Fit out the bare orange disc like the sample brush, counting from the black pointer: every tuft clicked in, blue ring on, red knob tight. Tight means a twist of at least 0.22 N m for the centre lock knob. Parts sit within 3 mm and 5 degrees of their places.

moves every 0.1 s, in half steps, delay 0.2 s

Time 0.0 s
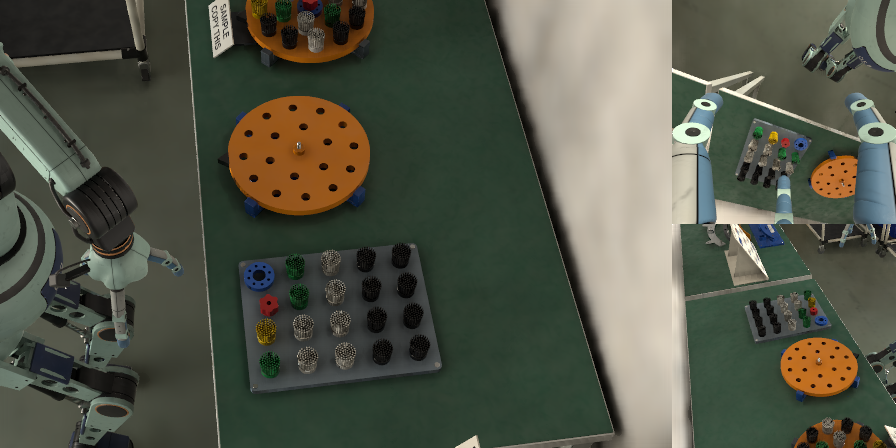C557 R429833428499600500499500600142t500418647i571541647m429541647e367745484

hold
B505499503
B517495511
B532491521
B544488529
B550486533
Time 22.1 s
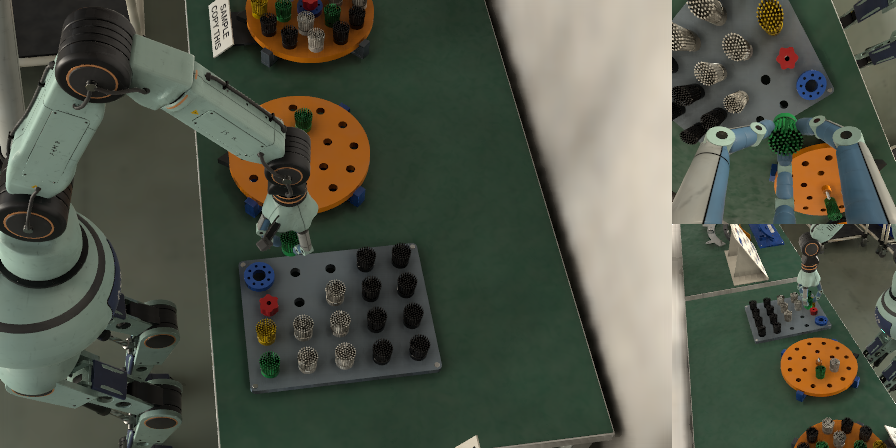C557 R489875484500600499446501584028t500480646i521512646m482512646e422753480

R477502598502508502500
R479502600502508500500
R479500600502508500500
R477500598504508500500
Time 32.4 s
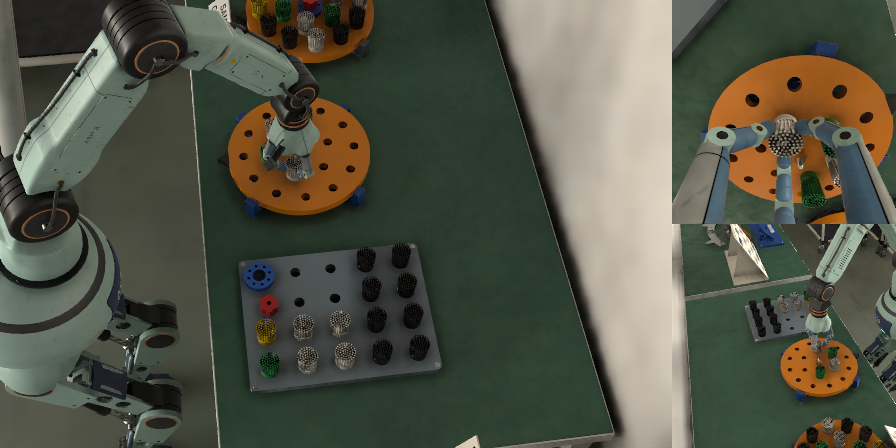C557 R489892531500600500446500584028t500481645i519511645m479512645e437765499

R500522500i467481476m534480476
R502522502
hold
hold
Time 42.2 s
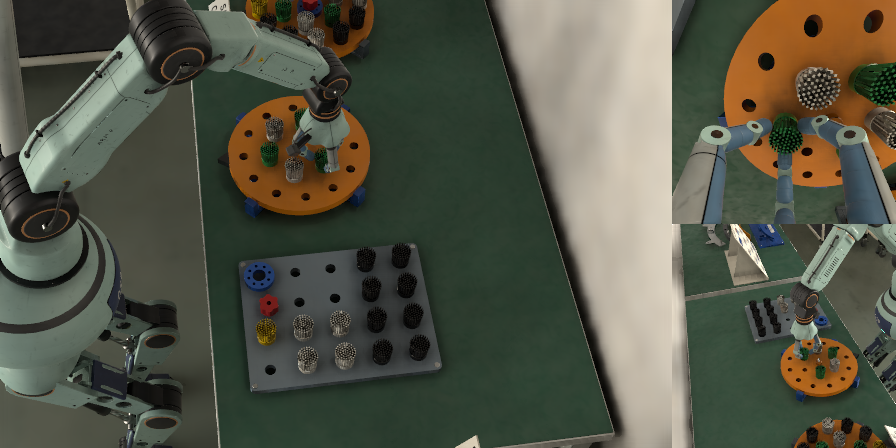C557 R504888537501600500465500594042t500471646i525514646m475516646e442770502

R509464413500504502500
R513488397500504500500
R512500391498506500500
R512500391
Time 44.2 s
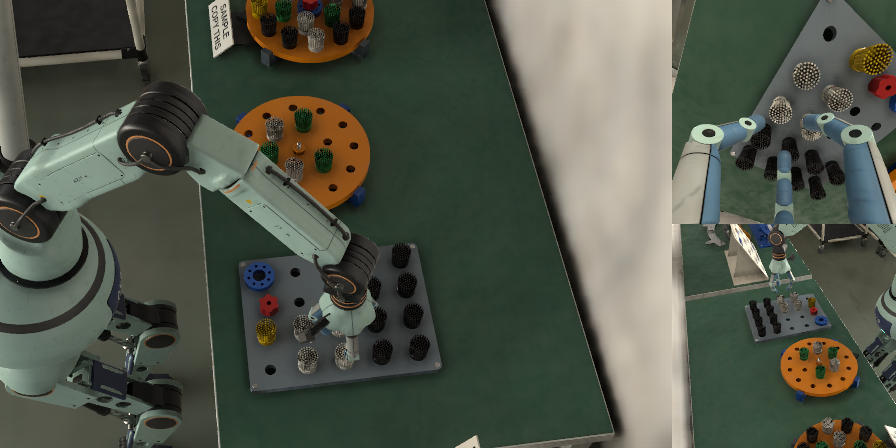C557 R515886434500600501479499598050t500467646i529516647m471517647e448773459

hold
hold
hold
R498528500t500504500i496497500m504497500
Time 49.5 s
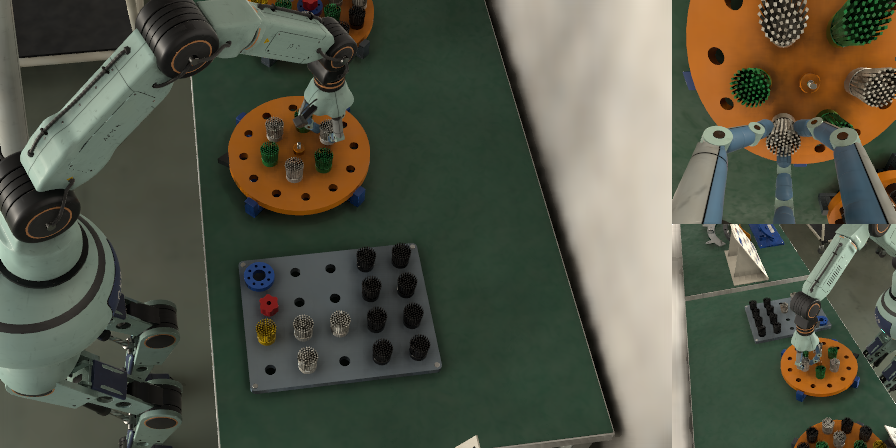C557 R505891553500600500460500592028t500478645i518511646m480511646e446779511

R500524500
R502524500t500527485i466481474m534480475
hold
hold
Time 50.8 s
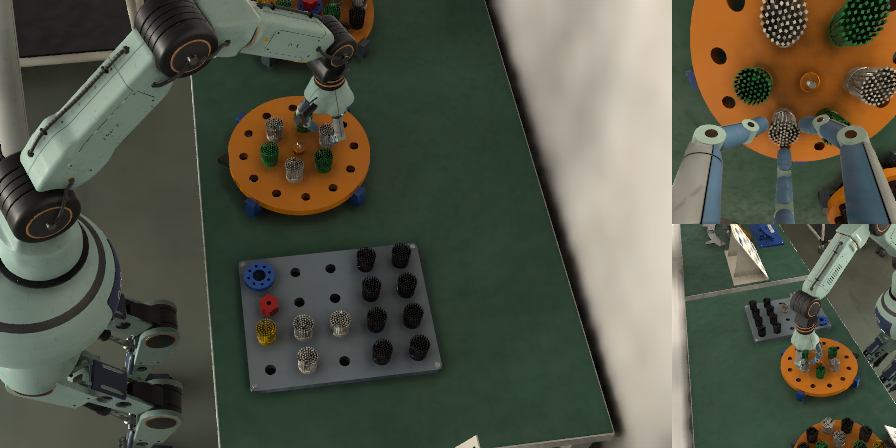C557 R505885552500600500460500592047t500468646i527516646m473516646e443774508

R524488410498490500500
R526500404500492500500
R529500402500492500500
R529500402498490500500
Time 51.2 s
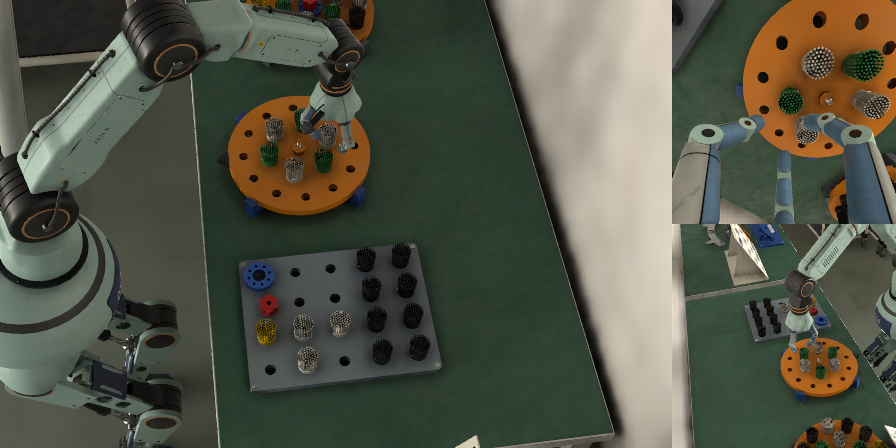C557 R510878536500600500455500589050t500467646i529517647m472516646e442770499

R526502404498492500500
R527500402498492500500
R527500402498490500500
R527500402498490500500
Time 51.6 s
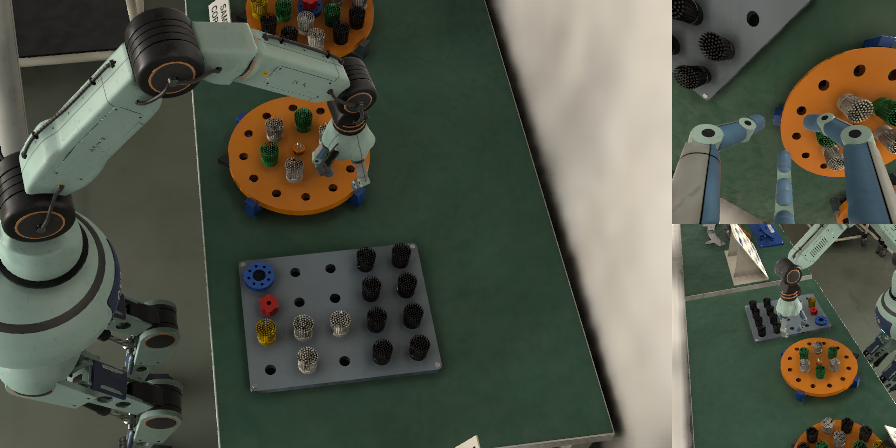C557 R516878514500600501449500586050t500467646i529517647m472516646e444769491

R526504406500492500500
R525522414500494500500
R520540430498494500500
R512546459
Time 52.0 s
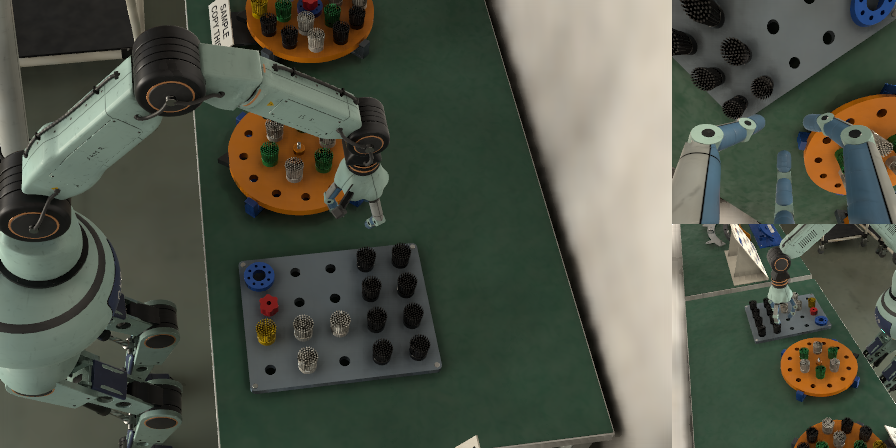C557 R522879493500600501443499582050t500467646i529517647m472516646e448771483

R506542483
R500524496
R500508500
hold
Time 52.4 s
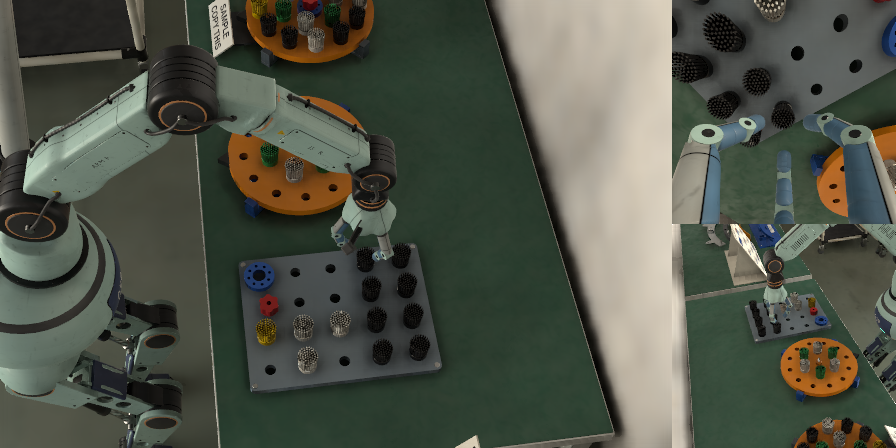C557 R524888485500600500441499581050t500467646i529517647m472516646e452775481

R500500500
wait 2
R502528502t500504500i495497499m504498500
R504554502
R504556502t500504500m504497500
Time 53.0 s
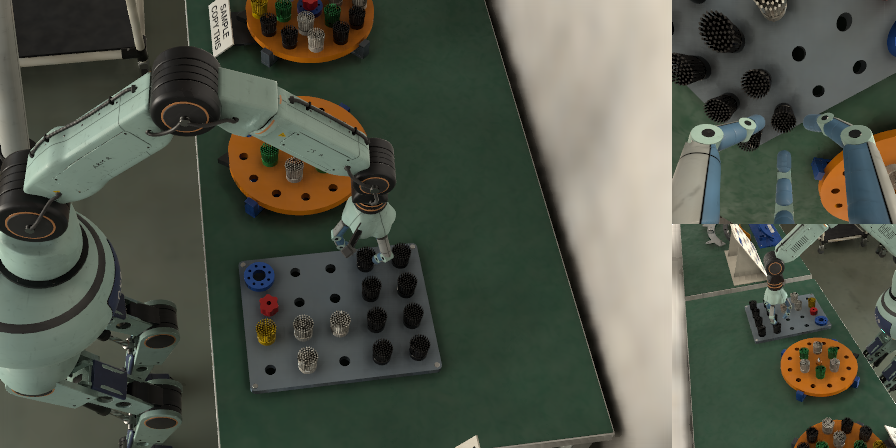C557 R524889485500600500441500581050t500467646i529517647m472516646e453776481

R502540502t500504500i496497500m504497500
R500520500t500504500m504497500
Rt500504500i497498500m504498500
Rt500504500i496498500m504498500
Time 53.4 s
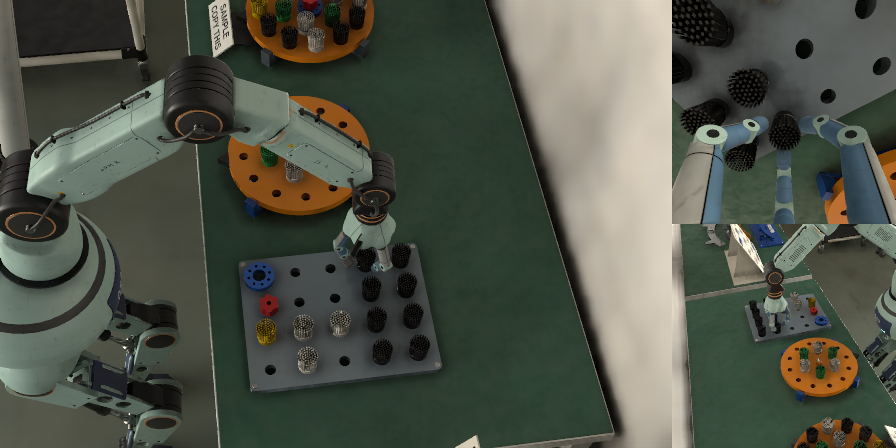C557 R525900485500600500441500581038t500473646i523513646m477513647e457781481

R500500500t500504500i496498500m504498500
Rt500499500i499499499m502499499
R500496500t500511495i485492492m515491492
R500476500t500522489i472484482m528484482
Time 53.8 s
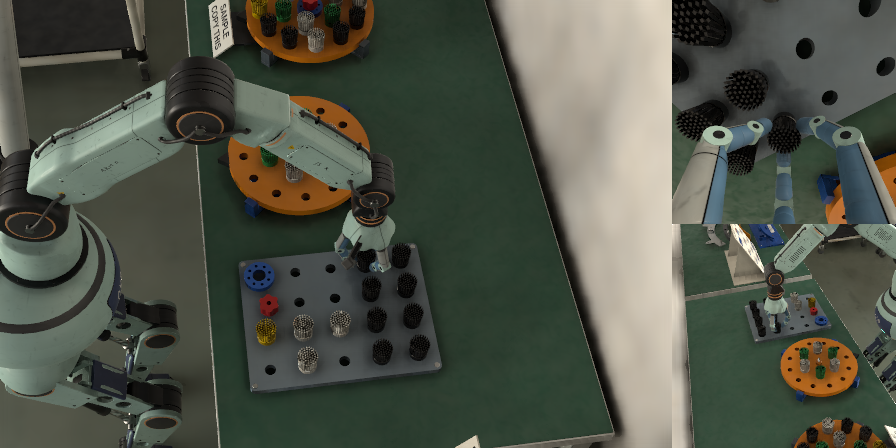C557 R525900485500600500441500581033t500476647i521512647m479512647e456781481

R500450500t500529483i465481474m535480473
R498424502t500528484i466481475m534481474
R495412508m533480475
R489418529
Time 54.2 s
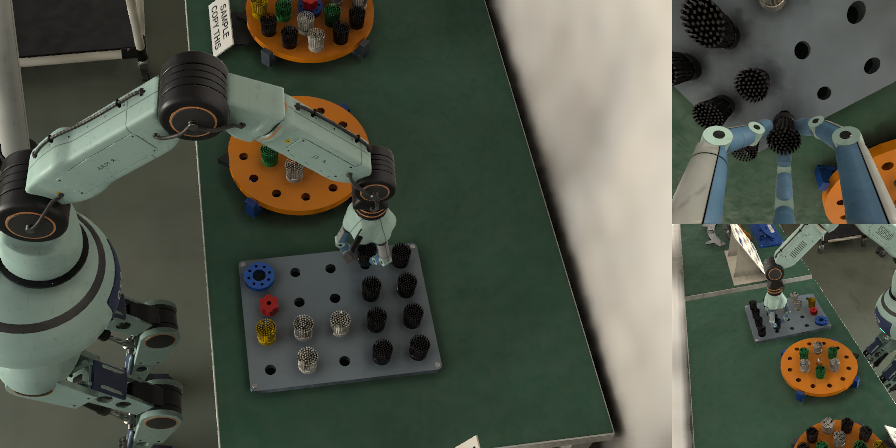C557 R524889485500600500441500581028t500478645i520511645m482511645e452776481

R478434552t500526485
R470462573500504502500
R465486587
R464498591500504500500
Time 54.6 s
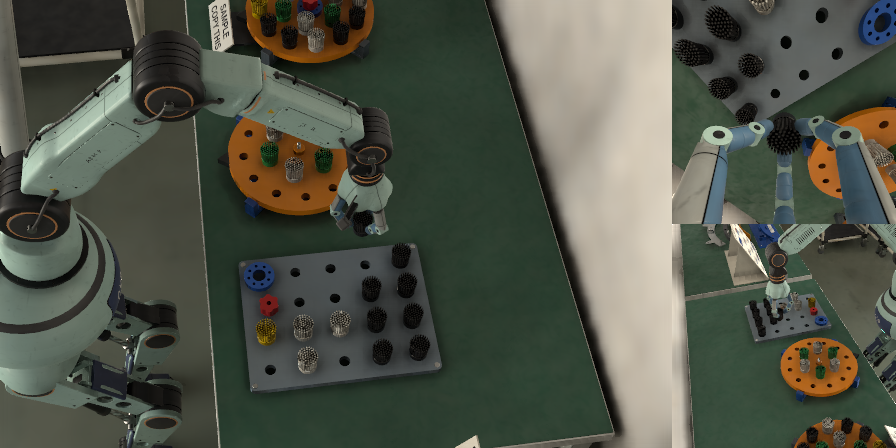C557 R520875496500600500443500582028t500478645i520511645m482511645e444768485

R464500591502506500500
R465500585
R467502579502504500500
R475508560
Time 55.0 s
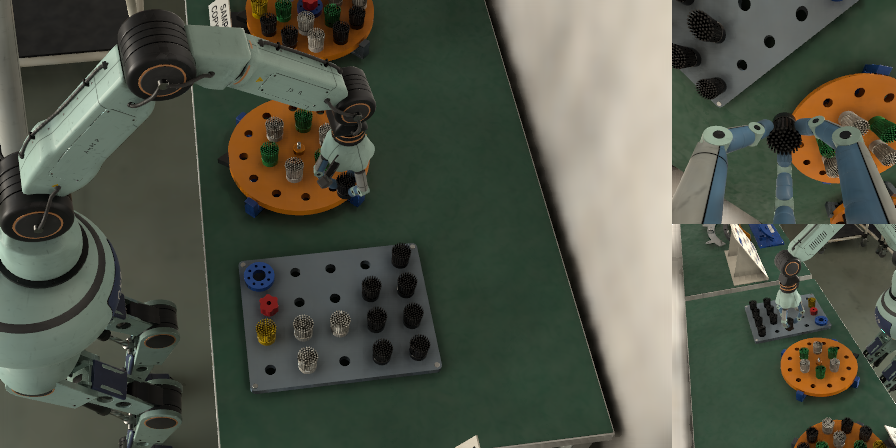C557 R512875516500600500445500584028t500478645i520511645m482511645e440766492

R486512539500502502500
R494508517
R500502504502500500500
hold
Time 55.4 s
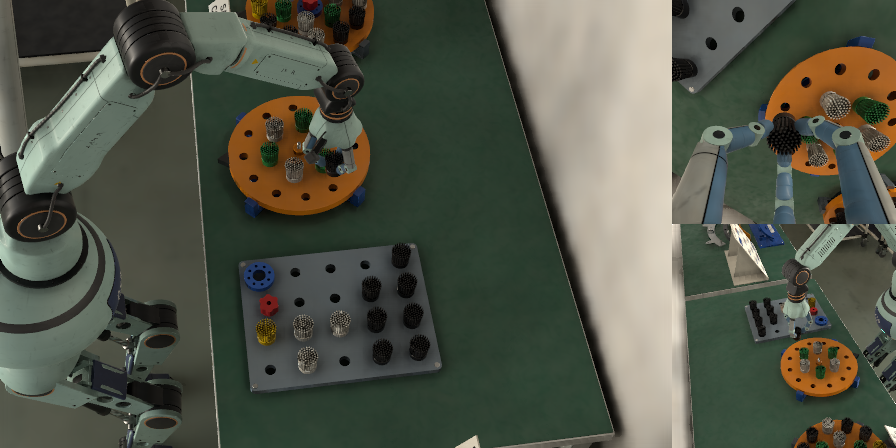C557 R509877525500600499447500585028t500478645i520511645m482511645e440767496

Ri465482475
R500500500
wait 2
R500524500
R500550498
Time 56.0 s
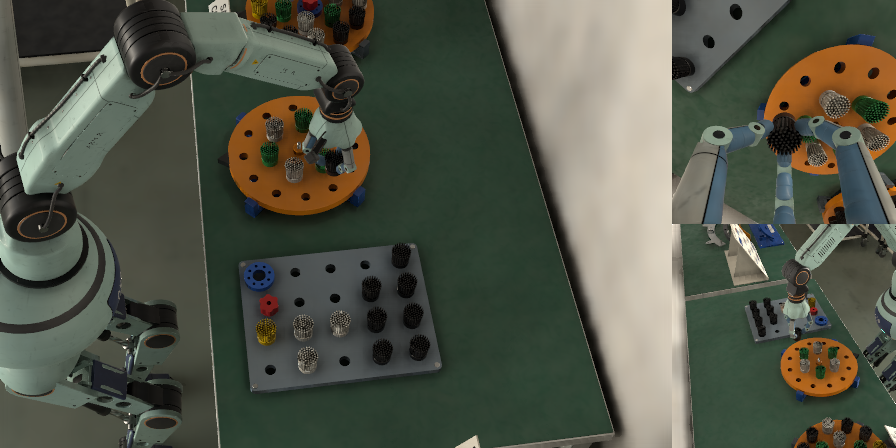C557 R509877525500600500447500585028t500478645i520511645m482511645e440767496

R500554498
R500544498
R498534500m532479475
R500526500
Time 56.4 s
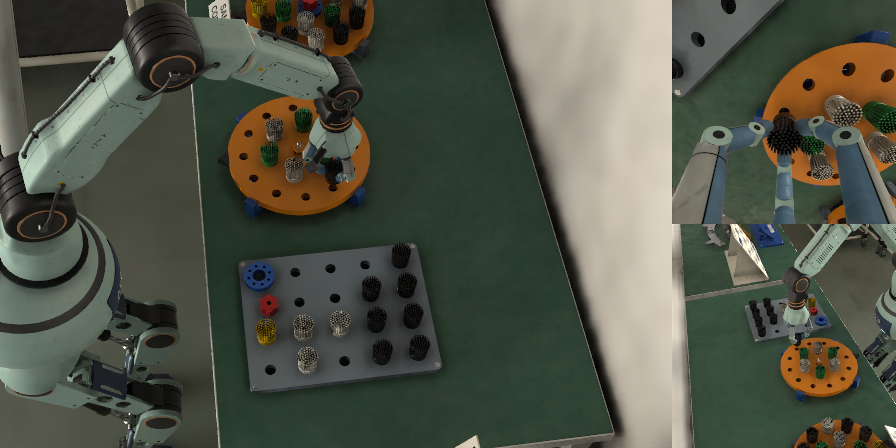C557 R509886525500600500447500585028t500478645i520511645m482511645e444771497

R500524500
R500522500
R500520500
R500524500
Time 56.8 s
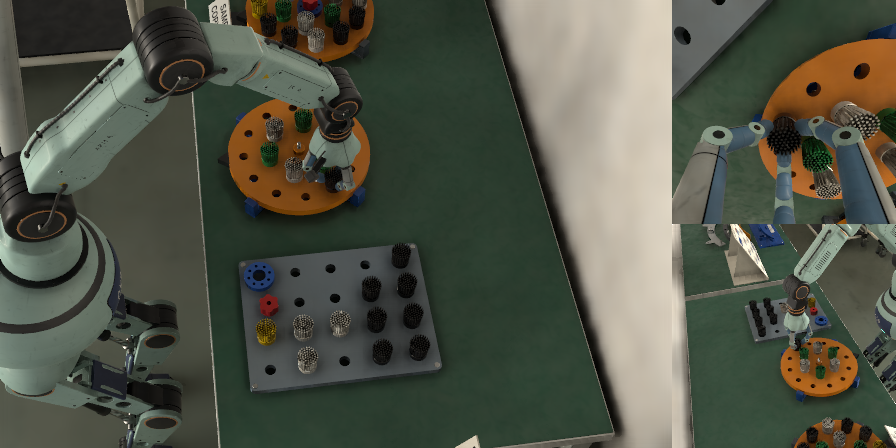C557 R508892525500600500447500585028t500478645i519511645m481511645e446773498

R500524500i467481476m533481475
hold
hold
R500510500t500514494i481489490m518489490
R500502500t500499500i499500500m500499500
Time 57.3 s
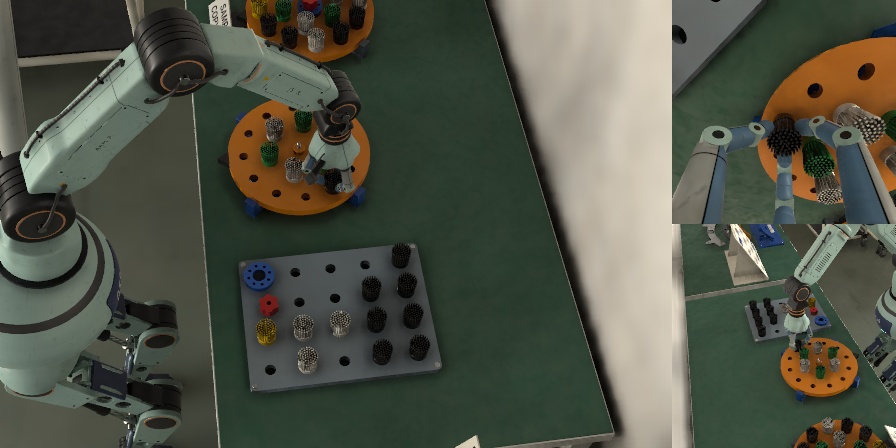C557 R508893525501600501447500585027t500479644i520511645m482511645e446773498

R500500500t500498500i501501500m499501500
R500496500t500496500i503502500m497501500
R500472500t500493500i505503500m493504500
R504446496t500491502i507504501m492504501
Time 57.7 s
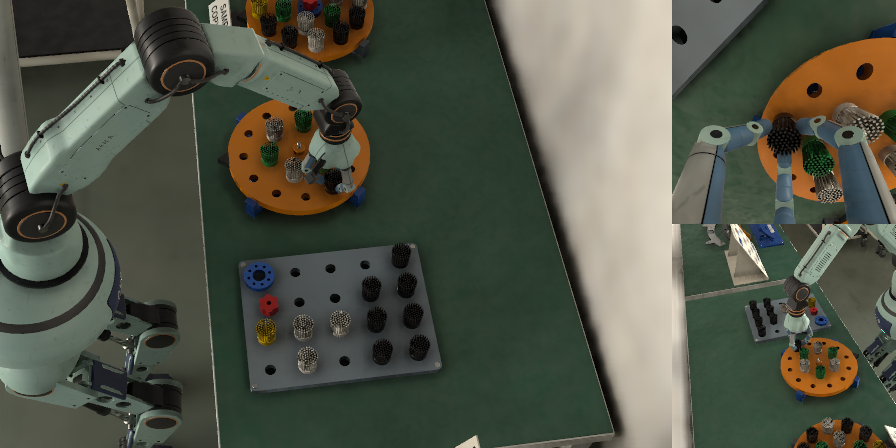C557 R508892525500600500447500585034t500475645i522512645m479513645e446773498

R518434482t500494502i505503501
R534440461500498500500
R552462443
R564488430498496500500
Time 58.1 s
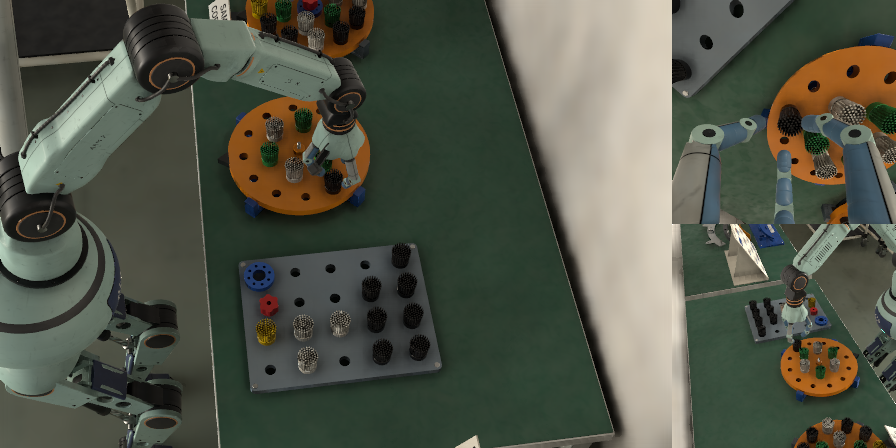C557 R512879521500600500446500584049t500468646i528516646m472516646e443769494

R569500423498496500500
R569500423500496500500
R566500425500496500500
R566506427498496500500
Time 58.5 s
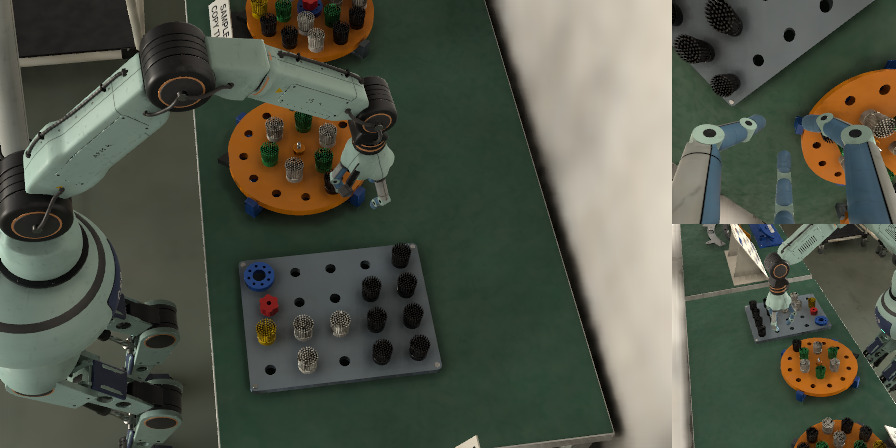C557 R527877504500600500444499583049t500468647i528516646m472517646e450774488

R562522432498496498500
R550540445
R530546467
R514544485
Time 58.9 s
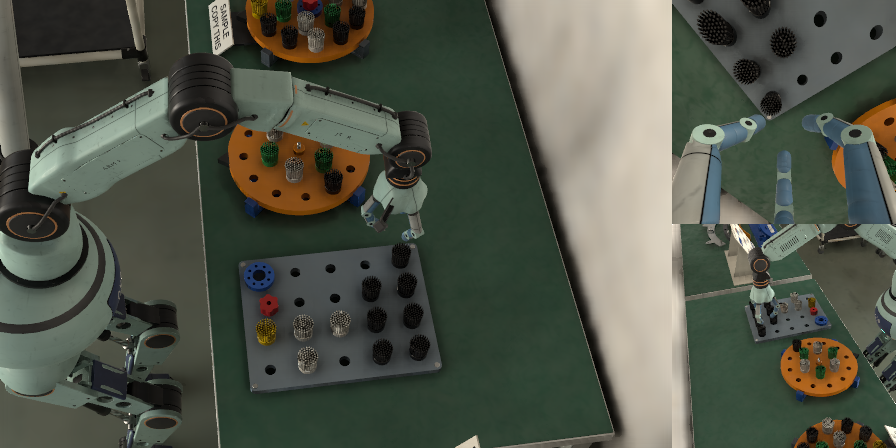C557 R540882489500600500442500581049t500468647i528516646m472517646e459784483

R504526496
hold
hold
hold
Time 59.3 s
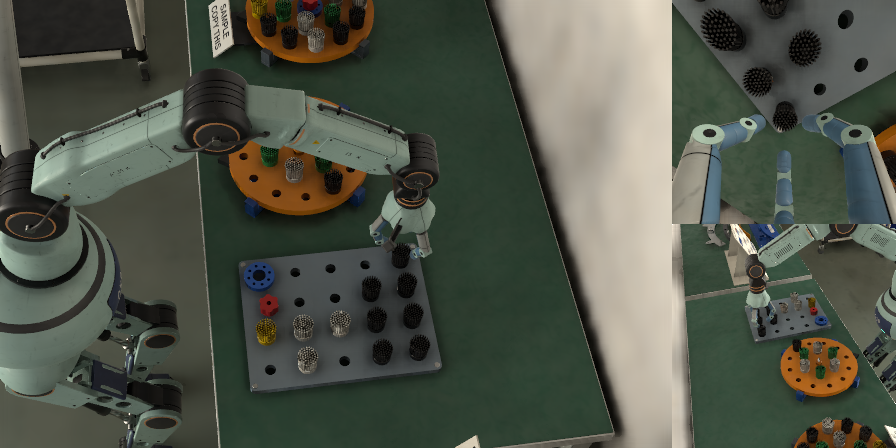C557 R541888487500600500442500581049t500468647i528516646m471517646e462788482

hold
R498528502t500505500i496498500m504498500
R496556502
R498556500t500505500m504498500
R500540500t500505500i496498500m504498500
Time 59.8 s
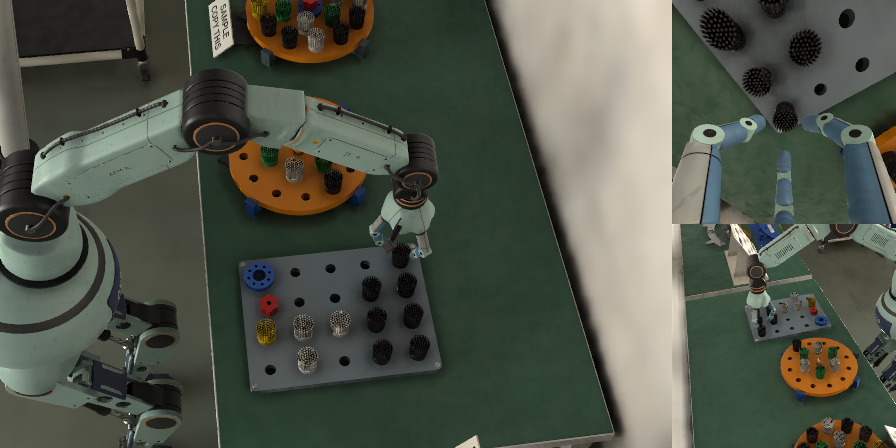C557 R541892488500600500442500581045t500470647i526515646m473516646e463790482

R500520500t500505500m504498500
R498508500t500505500i497498500m504498500
Rt500505500i497498500m504498500
Rt500499500i496498500m499500500
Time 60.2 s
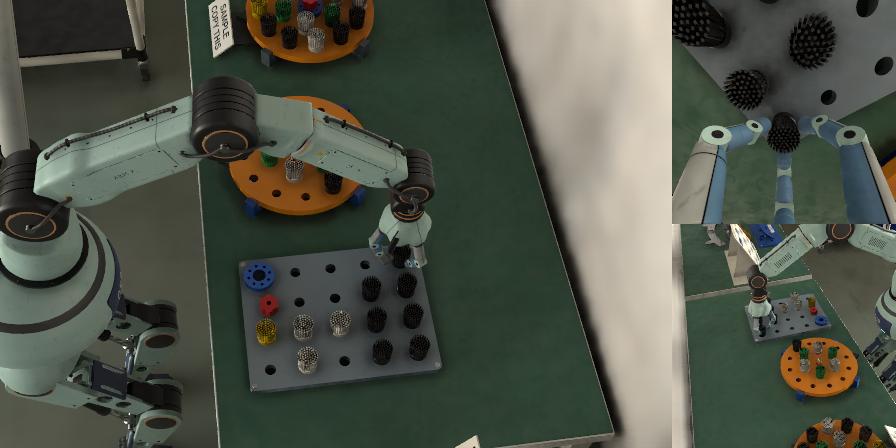C557 R541900488500600500442500581035t500476647i522513646m477513646e464793482

Rt500505498i494497498m506496498
R500496500t500517492i480489490m521487489
R500470500t500523488i475485484m528484483
R500440500t500521489
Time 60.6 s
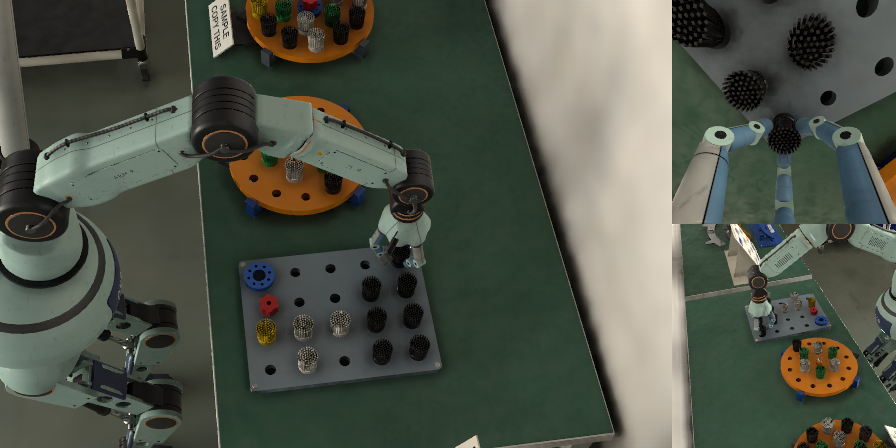C557 R541899488500600500442500581030t500478646i520512646m479512646e464792482

R498414504
R493406513500504502500t500520490m524484485
R482418538500516502500t500521489i473486483m526483483
R469446563500528500500t500524487i470484480m529481480
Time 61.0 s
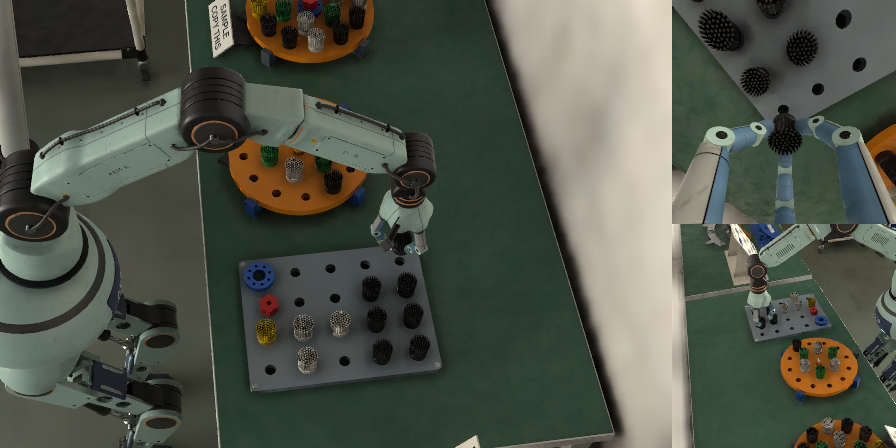C557 R540882489500600500443500582029t500479646i520511646m481513646e459784483

R461470578502534500500t500527485i467482477m532480477
R459490580502534502500t500528484i466481475m533479475
R459500582502536502500
R461500584500536502500
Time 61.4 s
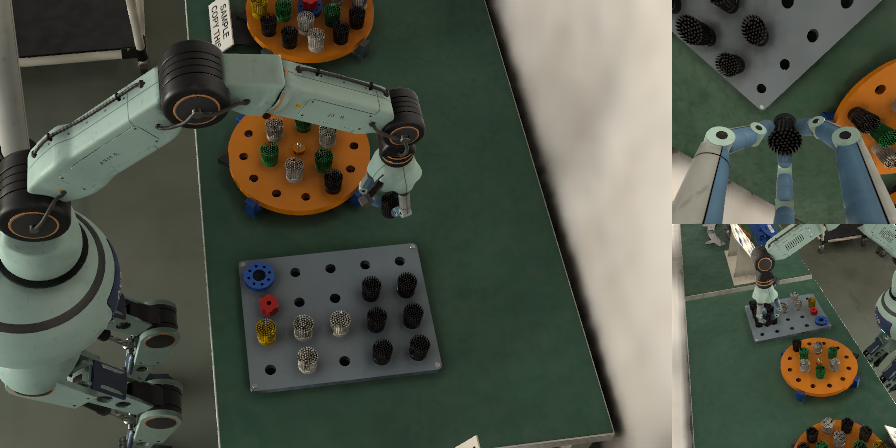C557 R532875505500600500464500593028t500480646i520511646m481512645e453777489

R459500584500536502500
R459502582502536500500
R461500580502536500500
R464500575502534500500
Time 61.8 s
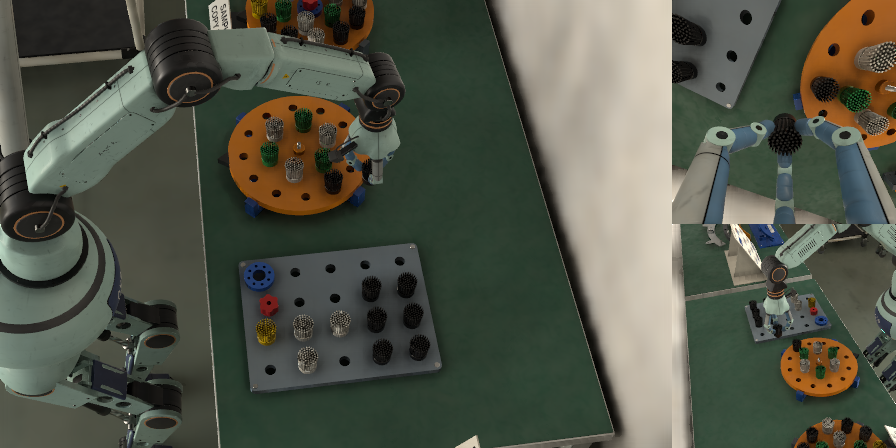C557 R524875523500600500491500600028t500480646i520511645m481512645e448774496

R472506557502526502500
R480512538500516502500
R490510519500508500500t500525486i468483478m530480478
Rt500520490i475487485m524483485
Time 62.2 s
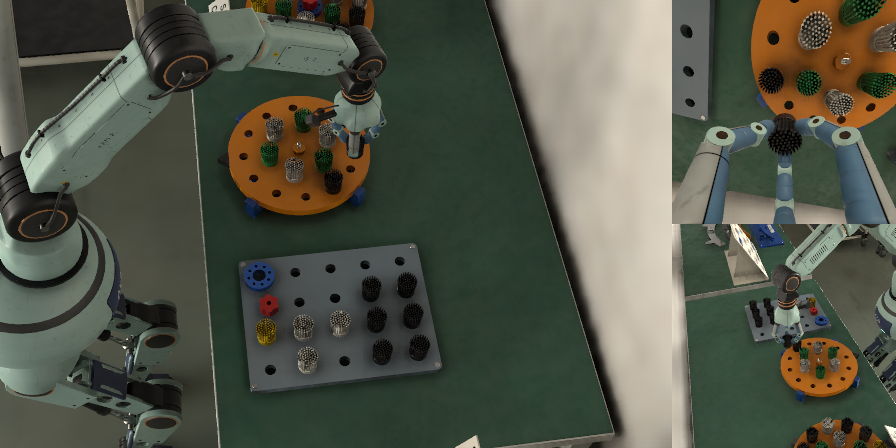C557 R517876536500600500511500599028t500480646i520511645m481512645e446774502

R500498500502500500500
hold
R502500498t500520490
hold
